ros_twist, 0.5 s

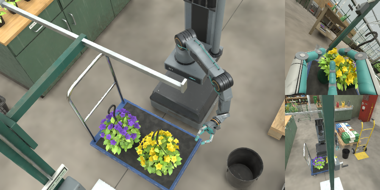R 515 353 507, 98 -18 1, -18 -97 18, 39, tips 0 -29 146, 23 14 146, -23 13 146. Camera 1294 699 2433, -39 -37 -84, -55 83 -12

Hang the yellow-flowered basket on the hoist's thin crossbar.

twist: {linear: {x: 0.083, y: -0.206, z: 0.078}, angular: {x: 0.05, y: -0.58, z: -0.28}}
gripper: {position: 0.044}
thumb: {thumb_x: 0.000, thumb_y: 0.000, thumb_z: 0.000}
index: {index_x: 0.000, index_y: 0.000, index_z: 0.000}
middle: {middle_x: 0.000, middle_y: 0.000, middle_z: 0.000}
